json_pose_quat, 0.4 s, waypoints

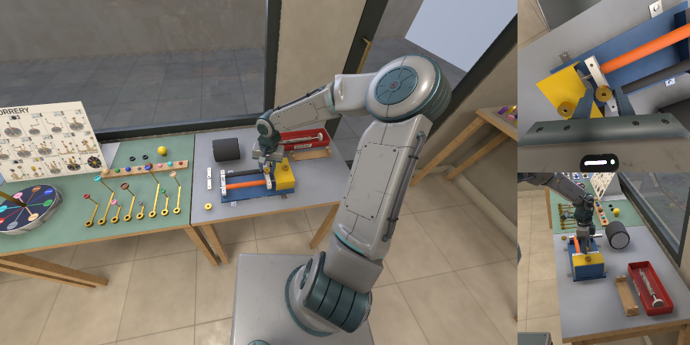R 490 130 95, -1 0 -100, 16 99 0, 37. Base. Camera -1 152 694, 62 1 -79, 2 -100 0
{"arm": {"position": [0.490, 0.130, 0.095], "rotation": [0.003, -0.079, -0.997, -0.002], "gripper": 0.037}, "base": [0.000, 0.000, 0.000]}

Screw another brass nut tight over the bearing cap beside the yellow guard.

{"arm": {"position": [0.490, 0.130, 0.094], "rotation": [0.002, -0.398, -0.917, 0.000], "gripper": 0.000}}
